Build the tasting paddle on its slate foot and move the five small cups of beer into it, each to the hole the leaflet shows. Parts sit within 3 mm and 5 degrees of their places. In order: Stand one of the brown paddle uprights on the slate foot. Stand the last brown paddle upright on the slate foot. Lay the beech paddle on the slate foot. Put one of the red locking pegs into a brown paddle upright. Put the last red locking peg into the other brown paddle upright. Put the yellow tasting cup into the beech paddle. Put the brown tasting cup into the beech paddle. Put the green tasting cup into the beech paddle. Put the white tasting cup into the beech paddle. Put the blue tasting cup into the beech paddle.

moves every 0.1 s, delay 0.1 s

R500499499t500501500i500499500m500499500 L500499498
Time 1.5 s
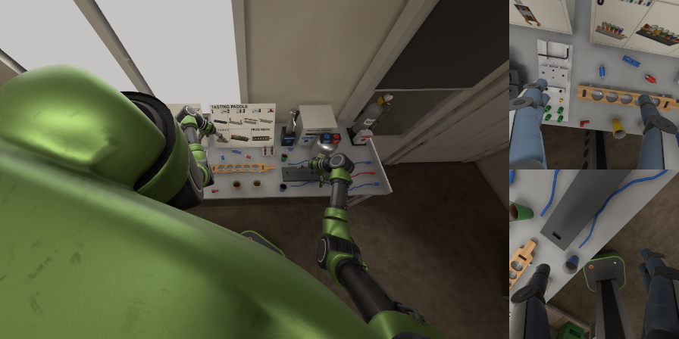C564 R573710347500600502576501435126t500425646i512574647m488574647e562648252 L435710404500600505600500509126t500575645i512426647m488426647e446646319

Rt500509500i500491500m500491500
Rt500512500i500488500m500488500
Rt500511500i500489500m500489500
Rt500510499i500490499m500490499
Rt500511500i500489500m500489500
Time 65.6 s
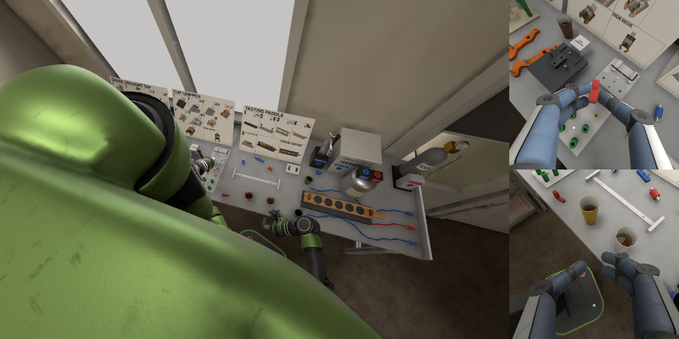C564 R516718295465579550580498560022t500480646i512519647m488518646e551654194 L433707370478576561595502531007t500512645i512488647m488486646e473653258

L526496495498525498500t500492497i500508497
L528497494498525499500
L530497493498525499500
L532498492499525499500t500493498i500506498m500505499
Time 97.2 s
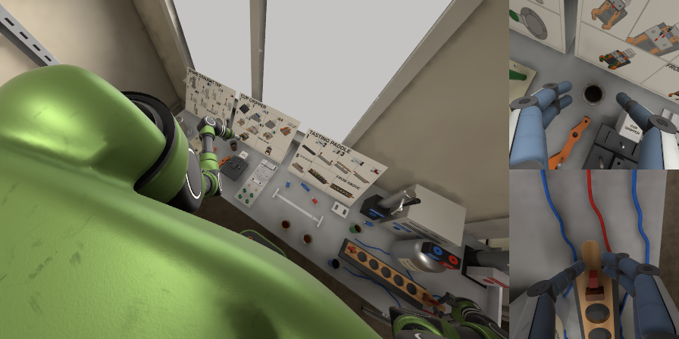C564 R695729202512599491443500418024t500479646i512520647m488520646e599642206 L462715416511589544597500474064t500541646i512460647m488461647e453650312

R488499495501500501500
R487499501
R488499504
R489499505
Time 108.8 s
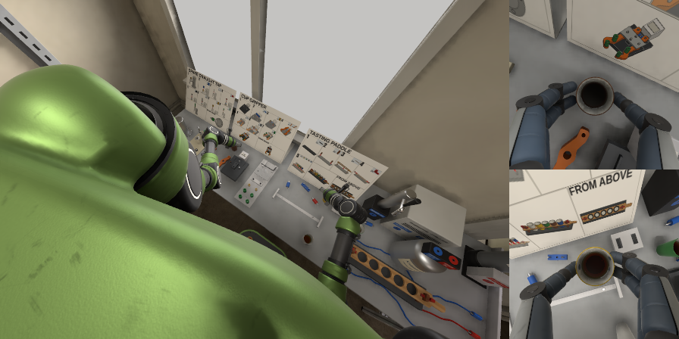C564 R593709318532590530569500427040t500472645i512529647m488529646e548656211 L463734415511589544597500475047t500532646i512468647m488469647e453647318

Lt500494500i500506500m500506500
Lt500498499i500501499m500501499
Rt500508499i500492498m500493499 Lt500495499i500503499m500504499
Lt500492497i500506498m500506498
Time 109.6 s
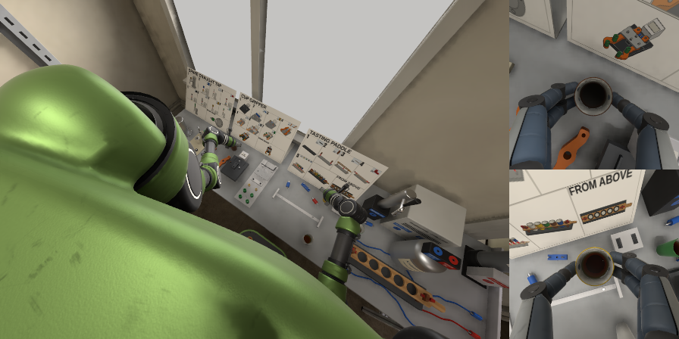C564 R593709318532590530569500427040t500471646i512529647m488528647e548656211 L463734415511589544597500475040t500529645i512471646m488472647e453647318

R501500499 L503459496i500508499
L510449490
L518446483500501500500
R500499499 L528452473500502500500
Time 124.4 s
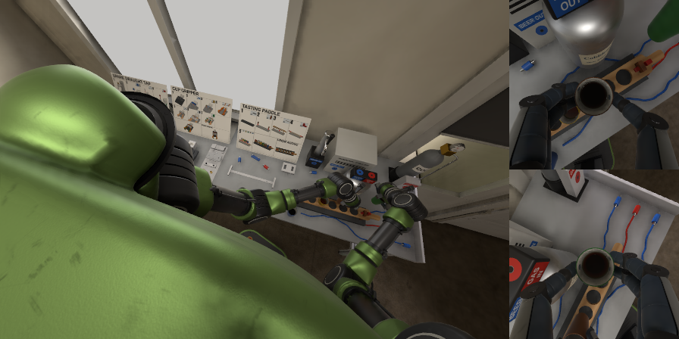C564 R650694312542590511523501403040t500472645i512529647m488529647e567653232 L614706313536590525557500418040t500529645i512472646m488472646e502645290

L513529491
L504528496
R498498500 L500520498
L499511499
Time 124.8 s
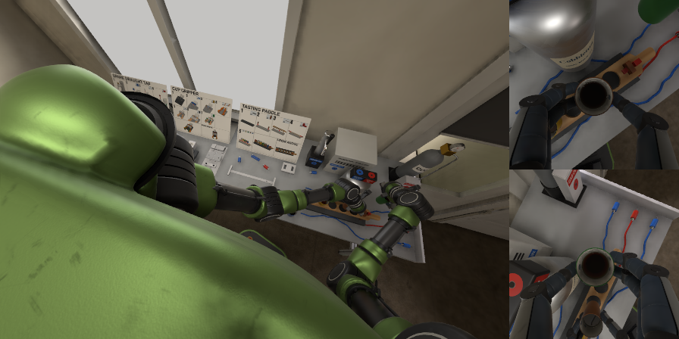C564 R652693313543590510522501403040t500472645i512529647m488529647e568653232 L619715310537590524554500416040t500529645i512472646m488472646e508642291

hold
hold
hold
L498499500
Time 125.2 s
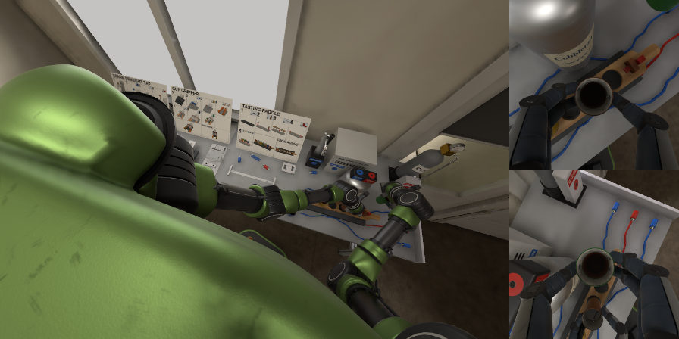C564 R652693313543590510522501403040t500472645i512529647m488529647e568653232 L619717310537590524554500416040t500529645i512472646m488472646e508641291

hold
hold
hold
hold
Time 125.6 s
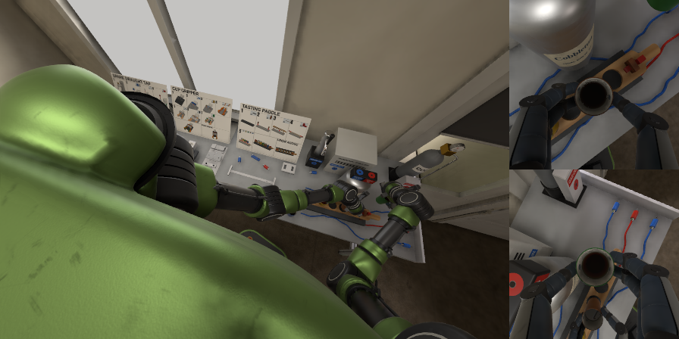C564 R652693313543590510522501403040t500472645i512529647m488529647e568653232 L619717310537590524554500416040t500529645i512472646m488472646e508641291

R497498501 L498499500
hold
hold
L498498500
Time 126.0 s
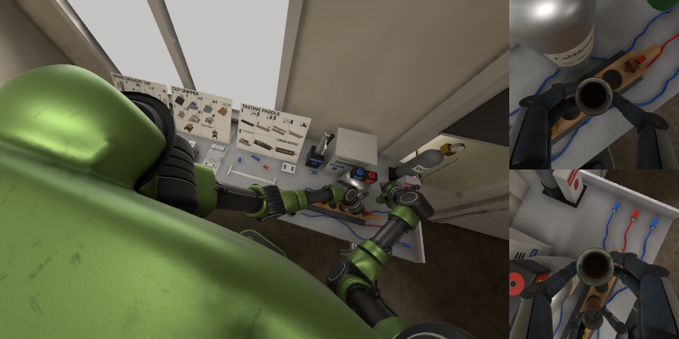C564 R652693313543590510522501403040t500472645i512529647m488529647e568653232 L619717310537590524554500416040t500529645i512472646m488472646e508641291

hold
Lt500491498m500506499
hold
L498503500
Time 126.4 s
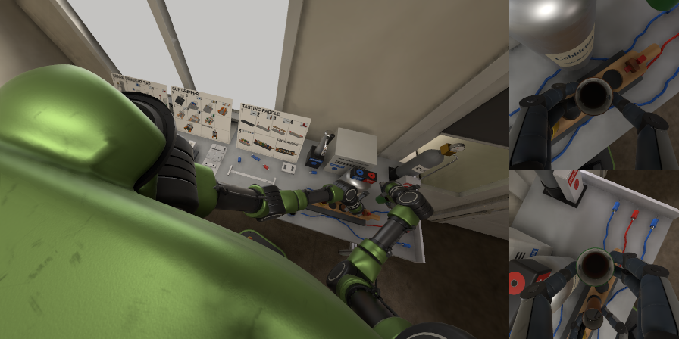C564 R652693313543590510522501403040t500472645i512529647m488529647e568653232 L619717310537590524554500416040t500529645i512472646m488472646e508642291

L497510500
L497518500
L497525499
L498526500
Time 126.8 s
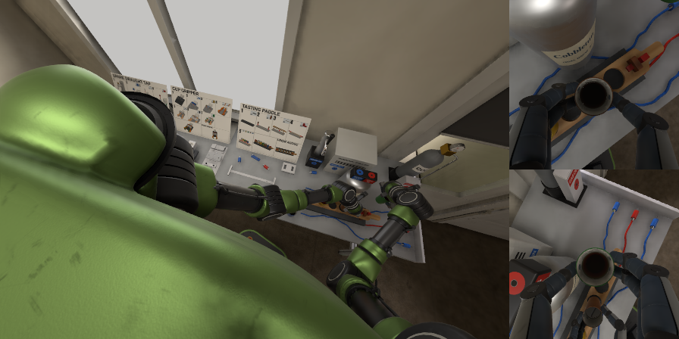C564 R652693313543590510522501403040t500472645i512529647m488529647e568653232 L619720310537590524554500416040t500529645i512471646m488472647e509641291

L498522500
L498515500
L498508500
Rt500508498i500492498m500492498
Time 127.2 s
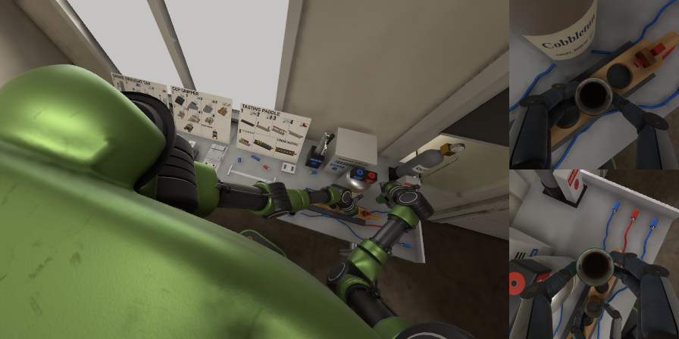C564 R652693313543590510522501403040t500472645i512529647m488529647e568653232 L619728310537590524554500416040t500529645i512471646m488472647e514637293

hold
L498500499
hold
hold
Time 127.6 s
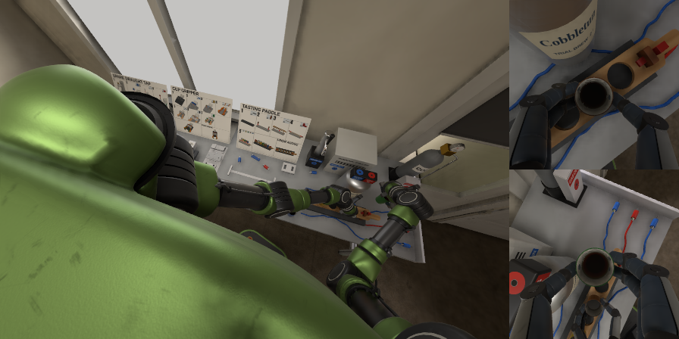C564 R652693313543590510522501403040t500472645i512529646m488528646e568653232 L619729310537590524554500416040t500529645i512472646m488472646e515637293

Lt500493498i500505499m500505499
Lt500498500i500502500m500502500
Lt500501500i500499500m500499500
Lt500502500i500498500m500498500
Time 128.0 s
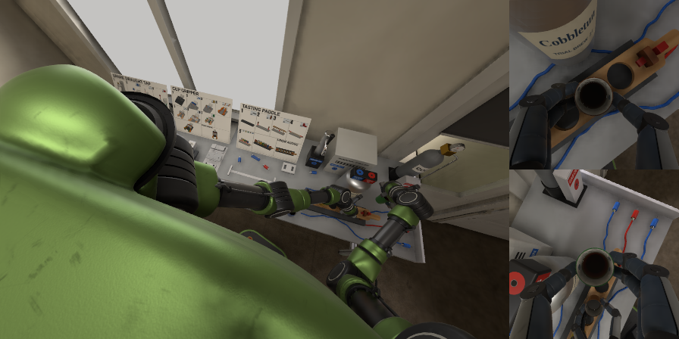C564 R652693313543590510522501403040t500472645i512529646m488528646e568653232 L619729310537590524554500416041t500530645i512471646m488472647e515637293

Lt500503500i500497500m500496500
Lt500504500i500496500m500495500
L498499500t500506500i500494500m500492500
Lm500492500
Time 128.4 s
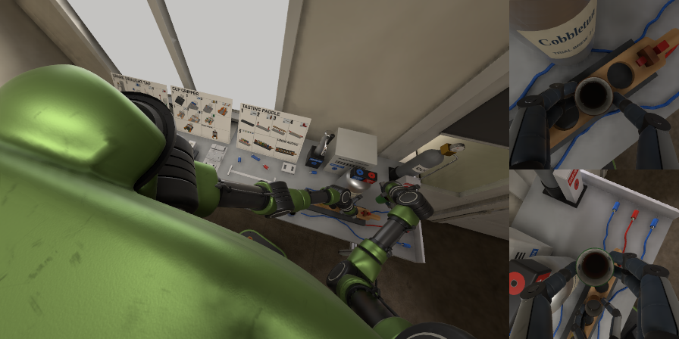C564 R652693313543590510522501403040t500472645i512529646m488528646e568653232 L619729310537590524554500416048t500533645i512468646m488469646e515637293

Li500497500m500492500
hold
hold
hold
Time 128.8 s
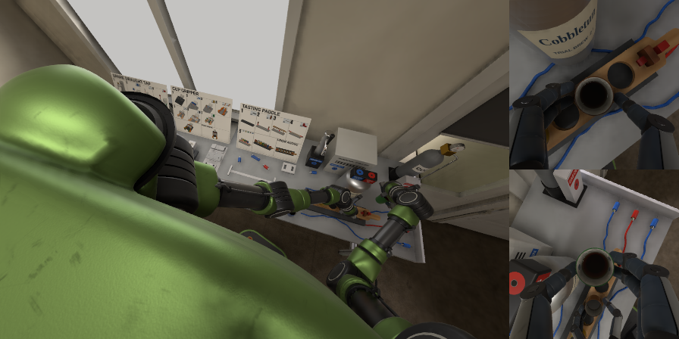C564 R652693313543590510522501403040t500472645i512529646m488528646e568653232 L619729310537590524554500416057t500537645i512464646m488461646e515637293

L499490499
L498480499m500499500
L497465500m500502500
L492455500t500504500i500496500m500499500
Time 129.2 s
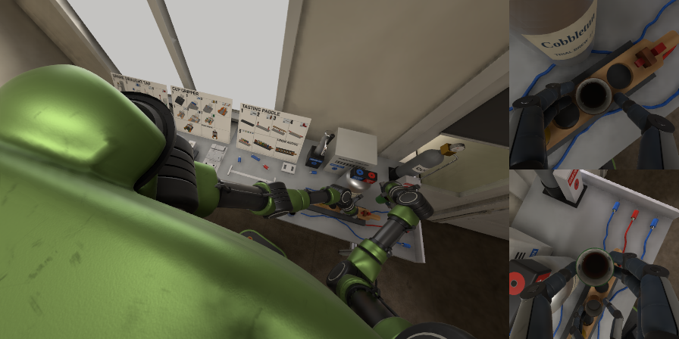C564 R652693313543590510522501403040t500472645i512529646m488528646e568653232 L618725310537590524554500416058t500537645i512464646m488460646e510640292

L481450502500498500500m500499500
L468454503501497500500m500499500
L453467505501495500500
L442480507500494500500
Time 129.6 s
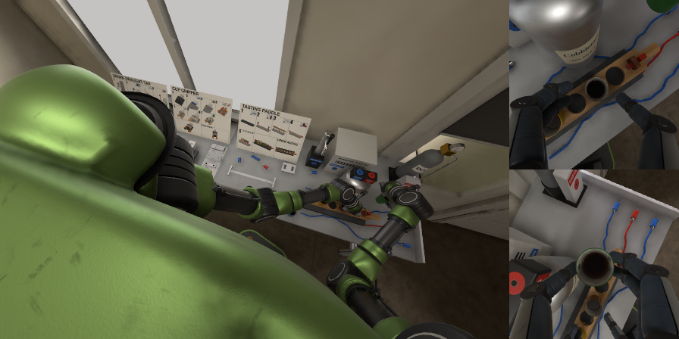C564 R652693313543590510522501403040t500472645i512529646m488528646e568653232 L612710311537590525556500417063t500541645i512461646m488460646e497648289

L434491508500494500500
L431496508500494500500
L431499508501494500500
L431499508500493500500
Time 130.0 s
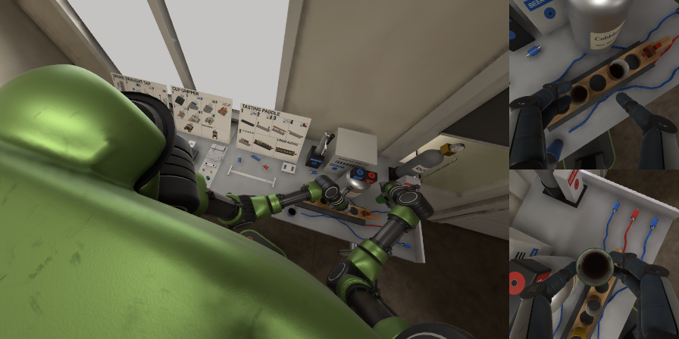C564 R652693313543590510522501403040t500472645i512529646m488528646e568653232 L592707313536590527561500421064t500541645i512460646m488460646e477655284

L431499508500493500500
L431499507500493500500
L432500507501494500500
L432500507501494500500
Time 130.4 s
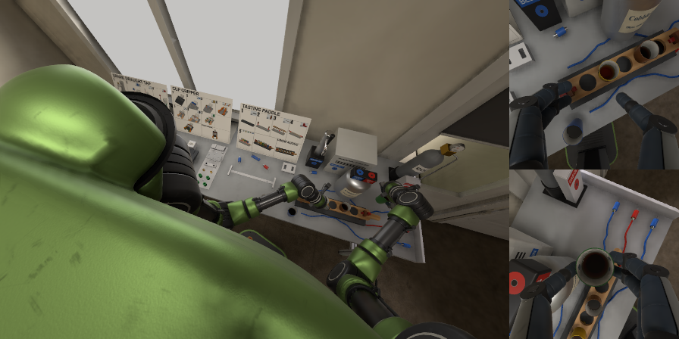C564 R652693313543590510522501403040t500472645i512529646m488528646e569653232 L570707316534589529567499426064t500541645i512460646m488460646e457656278

L432499507501494501500
L432499507501493501500
L432499507501493500500
L432500507500493500500
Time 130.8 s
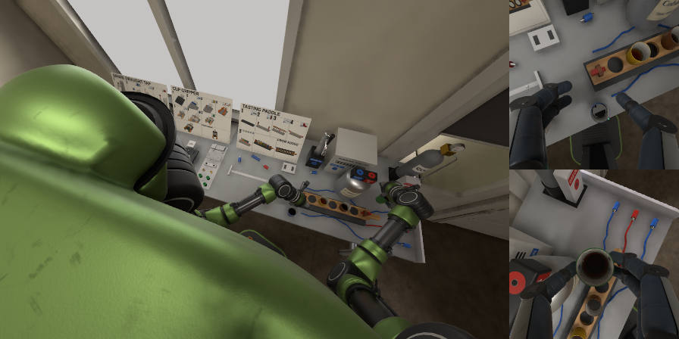C564 R652693313543590510522501403040t500472645i512529646m488528646e569653232 L550707318532589532571500430064t500541645i512460646m488460646e445655270

L432500507500494500500
L433501507500494500500
L438509506501494500500
L445519505501494501500
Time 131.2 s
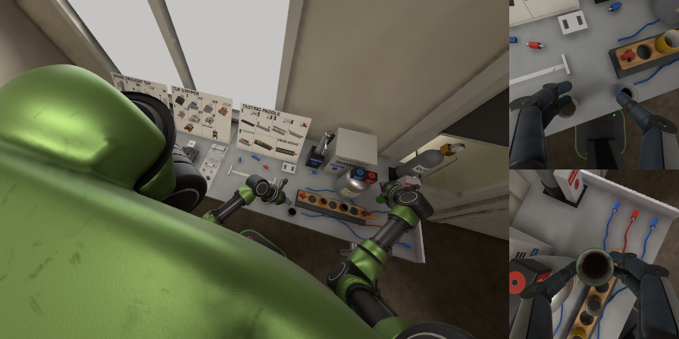C564 R652693313543590510522501403040t500472645i512529646m488528646e569653233 L526707321530589534576499436064t500541645i512460646m488460646e434649251

L459530504
L472537502
L485536501500498500500
L492529500500499500500
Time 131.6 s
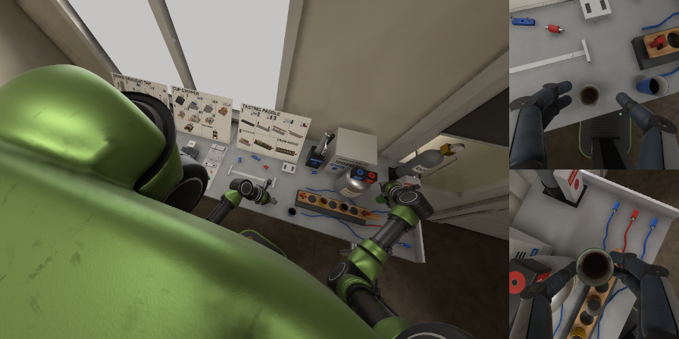C564 R652693314543590510522501403040t500472645i512529646m488528646e569653233 L513716323528589536579500439064t500541645i512460646m488460646e437647244

L497518500
hold
L499503499
hold
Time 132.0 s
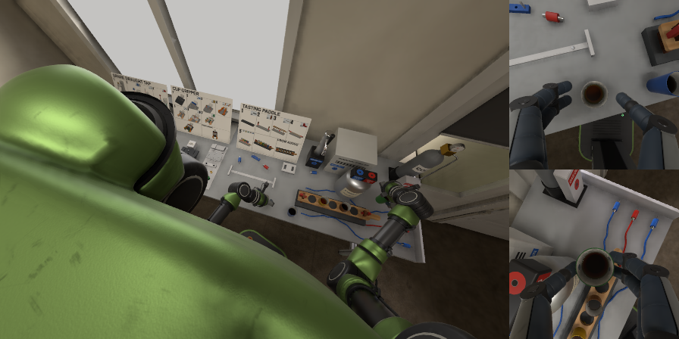C564 R652693313543590510522500403040t500472645i512529646m488528646e569653233 L512723323528589536580500439064t500541645i512460646m488460646e438647244

hold
hold
hold
hold
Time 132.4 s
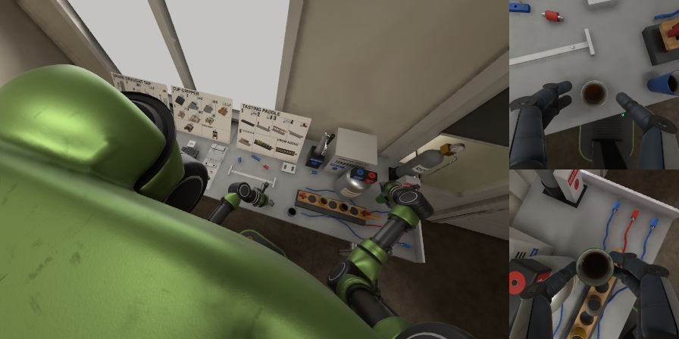C564 R652693313543590510522501403040t500472645i512529646m488528646e569653233 L512723323528589536580500439064t500541645i512460646m488460646e438647244

L500500499
hold
hold
hold
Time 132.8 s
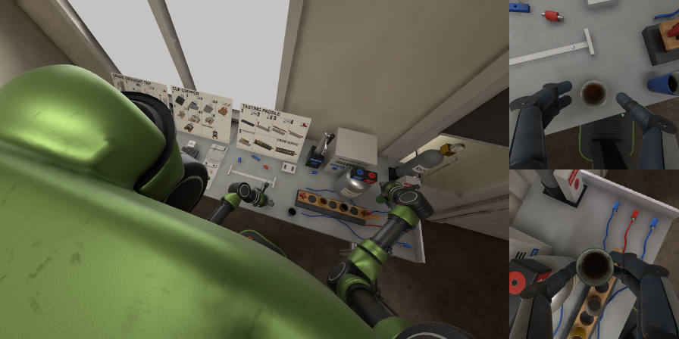C564 R652693313543590510522501403040t500472645i512529646m488528646e569653233 L512723323528589536580500439064t500541645i512460646m488460646e438647244

L501506500
L502513500
L502520500
L500525499t500496500i500504500m500504500
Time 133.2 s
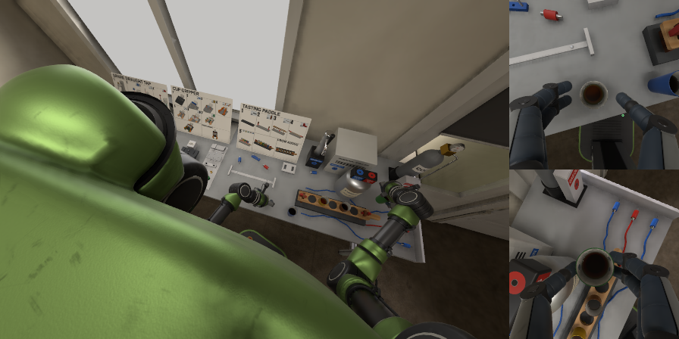C564 R652693314543590510522501403040t500472645i512529646m488528646e569653233 L512724323528589536580500439064t500541645i512460646m488460646e438647245

L499524499t500495500i500505500m500505500
L499520499t500495500
Lt500495500i500505500m500505500
Lt500495500i500505500m500505500
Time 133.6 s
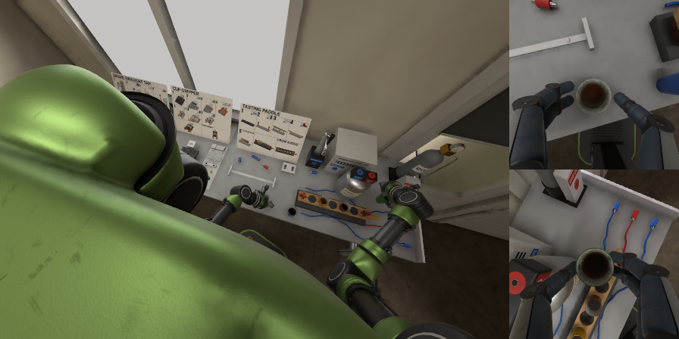C564 R652693313543590510522501403040t500472645i512529646m488528646e569653233 L512733323528589536580500439055t500536645i512465646m488464646e439649248

L499502499t500495500i500505500m500505500
Lt500495500i500505500m500505500
Lt500495500i500505500m500505500
Lt500495500i500505500m500505500
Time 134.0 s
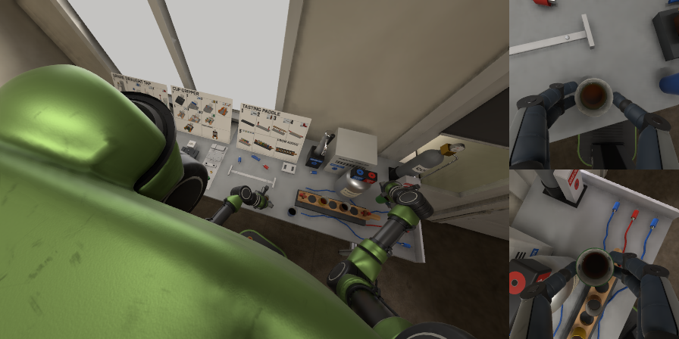C564 R652693313543590510522501403040t500472645i512529646m488528646e569653233 L512734323528589536580500439045t500532646i512469647m488469646e439649248

Lt500501500i500499500m500505500
Lt500497499i500502499m500502499
Lt500493498i500505499m500504499
Lt500489498i500507499m500505499
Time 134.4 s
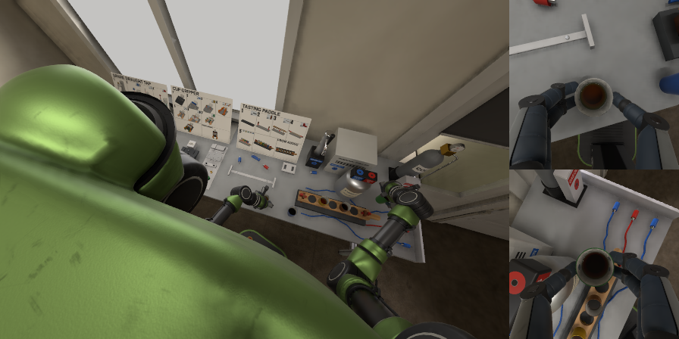C564 R652693313543590510522501403040t500472645i512529646m488528646e569653233 L512734323528589536580500439043t500531646i512470646m488471647e439649248

L500494499
L500485499t500491498i500507499m500507499
L502472499500501500500i500508498
L507458499500502500500m500508498
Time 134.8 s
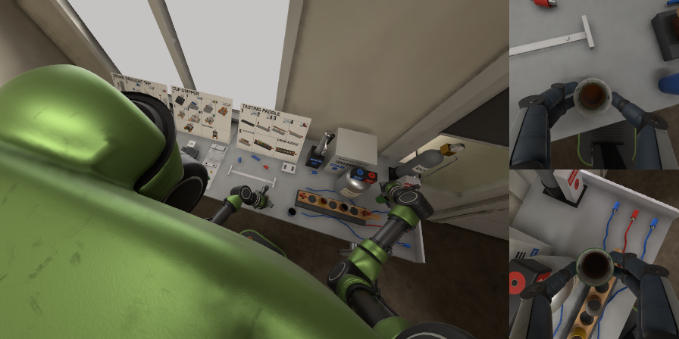C564 R652693313543590510522500403040t500472645i512529646m488528646e569653233 L512731323527589536580500439041t500529645i512470647m488471647e438648247

L518450500500506500500
L533451500500510500500
L548458500500515500500
L559468501500518500500
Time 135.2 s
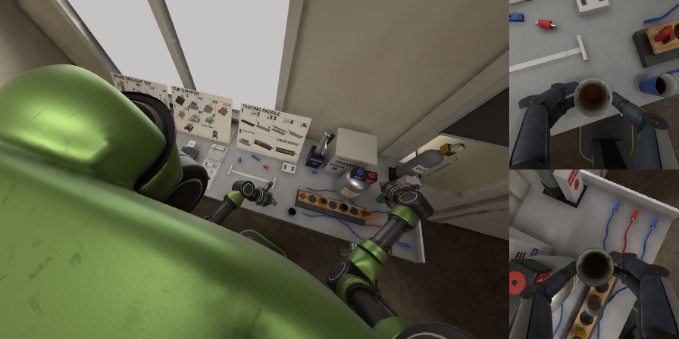C564 R652693314543590510522501403040t500472645i512529646m488528646e569653233 L520716323530589534575500434041t500529645i512471646m488471646e437649252

L565475500500520500500
L567478500500521500500
L568479499499521500500
L568480499499521500500
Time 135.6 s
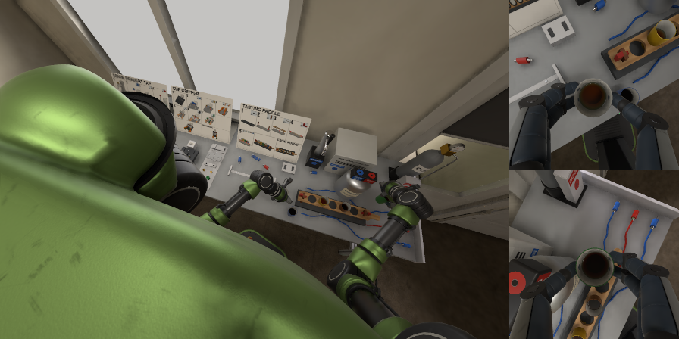C564 R652693313543590510522500403040t500472645i512529646m488528646e569653232 L541708323536589527558501419041t500529645i512471646m488471646e447655268

L568480499499521500500
L568481500500521500500
L563489500500520500500
L556502500500518500500
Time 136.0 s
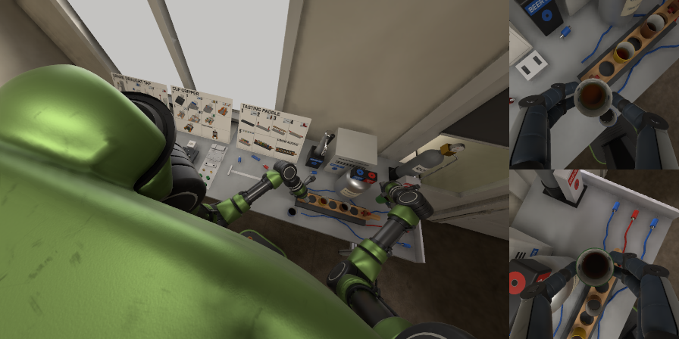C564 R652693313543590510522500403040t500472645i512529646m488528646e569653232 L564702323541590517537501407041t500529645i512471646m488471646e465656282

L543518500499514500500
L527532500499509500500
L514537499
L505534499
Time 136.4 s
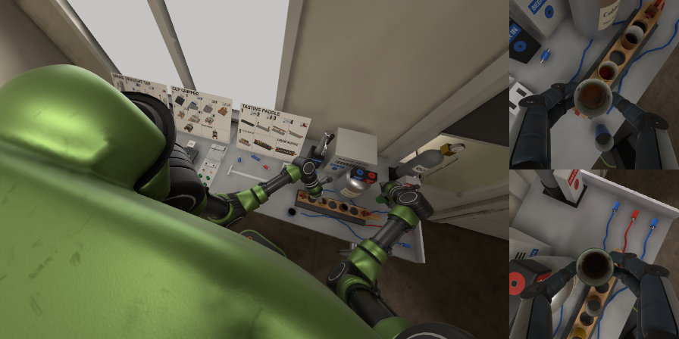C564 R652693313543590510522501403040t500472645i512529646m488528646e568653232 L577709323543590510523500403041t500529645i512471646m488471646e476654289

L500524500
L499513500
hold
hold
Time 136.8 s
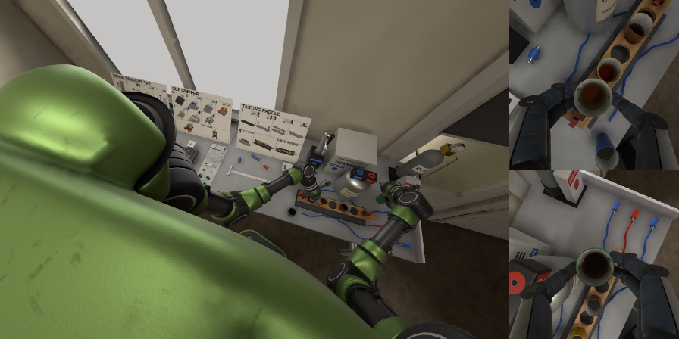C564 R652693313543590510522501403040t500472645i512529646m488528646e568653232 L578716323543590510522500403041t500529645i512471646m488471646e478654290

hold
L498500499
hold
hold
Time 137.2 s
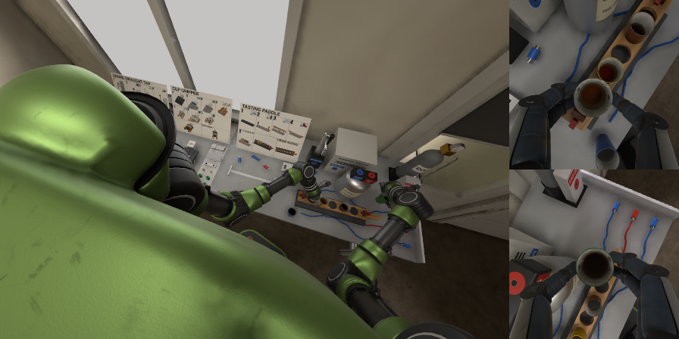C564 R652693313543590510522501403040t500472645i512529646m488528646e568653232 L578717323543590510522500403041t500529645i512471646m488471646e477654290

hold
hold
L499506499
L499514499
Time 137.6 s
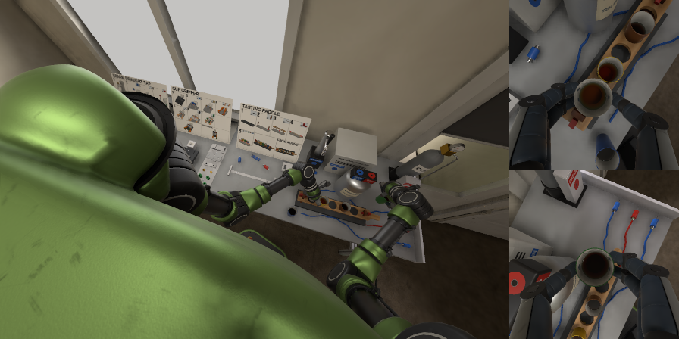C564 R652693313543590510522501403040t500472645i512529646m488528646e568653232 L578717323543590510522500403041t500529645i512471646m488471646e477654290

L499523499
L499527500
L499525500
L499520500
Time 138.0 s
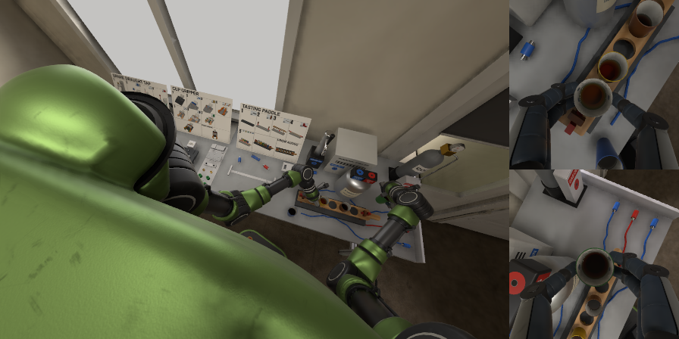C564 R652693313543590510522501403040t500472645i512529646m488528646e568653232 L578724323543590510522500403041t500529645i512471646m488471646e479653291

L499512500
hold
L498502499
hold
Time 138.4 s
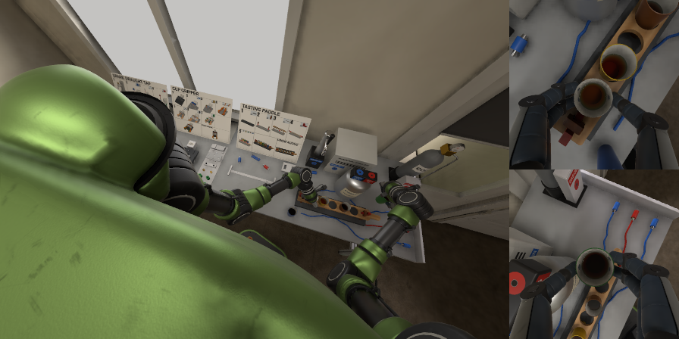C564 R652693313543590510522501403040t500472645i512529646m488528646e568653232 L578728323543590510523500403041t500529645i512471646m488471646e480653291

hold
Lt500494499i500505499m500505499
Lt500498500i500502500m500502500
Lt500501500i500499500m500499500
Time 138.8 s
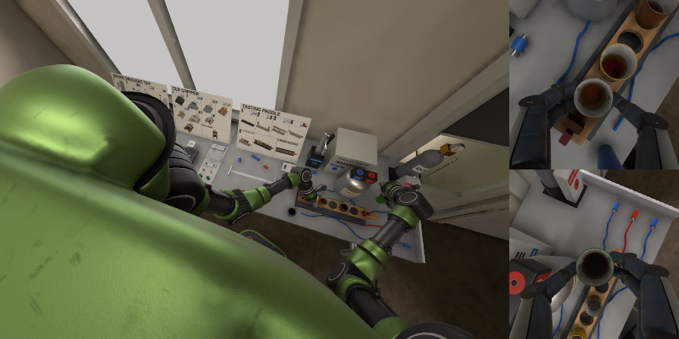C564 R652693313543590510522501403040t500472645i512529646m488528646e568653232 L578728323543590510523500403041t500529645i512471646m488471646e480653291

Lt500502500i500498500m500498500
Lt500503500i500497500m500497500
Lt500504500i500496500m500495500
Lt500506500i500495500m500492500
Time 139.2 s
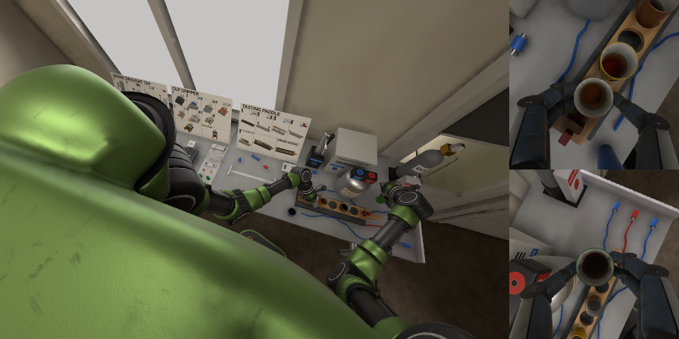C564 R652693313543590510522501403040t500472645i512529646m488528646e568653232 L578729323543590510523500403045t500531645i512469646m488470646e480653291

Lm500492500
Li500497500m500493500
Lm500495500
hold
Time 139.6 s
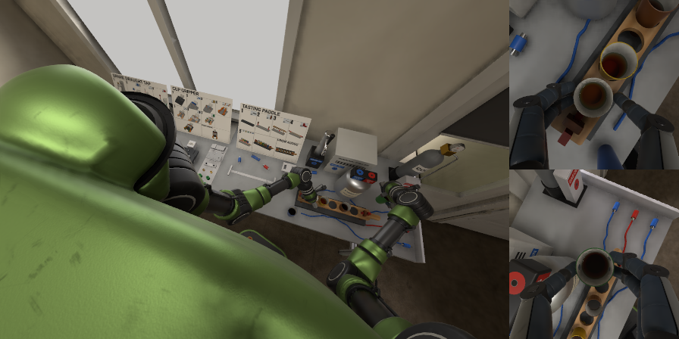C564 R652693313543590510522501403040t500472645i512529646m488528646e568653232 L578729323543590510522500403056t500537645i512465646m488462646e480653291

Lm500498501
hold
Lm500500501
hold
